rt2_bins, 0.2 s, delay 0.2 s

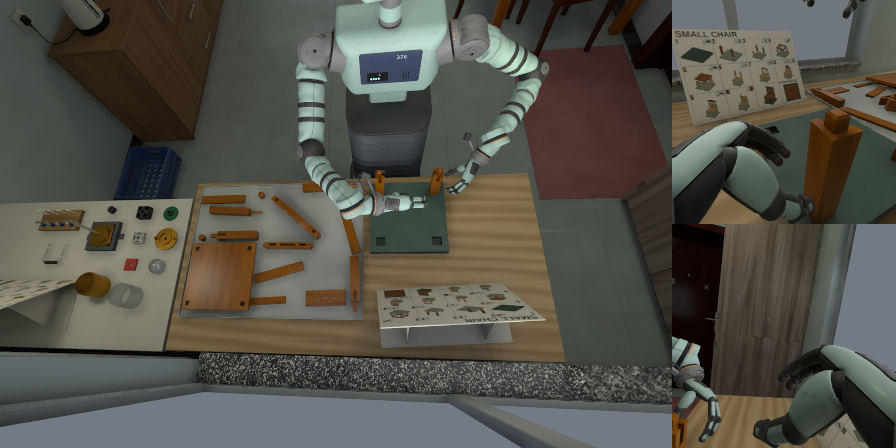R 488 63 1066, -47 57 -67, 44 81 39, 48, tips 13 9 104, 17 69 105, 3 69 105. L 346 205 891, -5 -69 -72, -100 6 1, 47, tips 13 -9 104, 17 -69 105, 4 -69 105. Base. Camera 945 -48 2007, -37 -12 -92, -2 99 -12

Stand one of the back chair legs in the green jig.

0 128 128 128 128 128 128 104 128 128 128 128 128 128 128 128 128 129 136 130 130 132 138 99 128 128 128 128 127 128 128 127 128 128 128 128
